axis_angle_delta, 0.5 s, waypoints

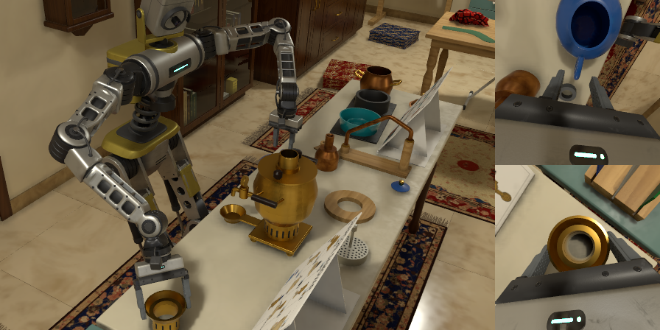R 471 -577 59, 39 -31 -87, -63 -77 0, 99. L 378 258 94, -1 1 -100, -100 -2 1, 48. Base. Camera 1059 -1326 1056, -39 76 -52, 87 49 5

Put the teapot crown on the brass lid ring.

right position: 0.9 6.5 8.9; rotation: 0.00 0.00 1.00 14.0; gripper: 8.9
left position: 0.0 0.0 0.0; rotation: -0.14 -0.58 0.80 0.4
base: 0.0 0.0 0.0
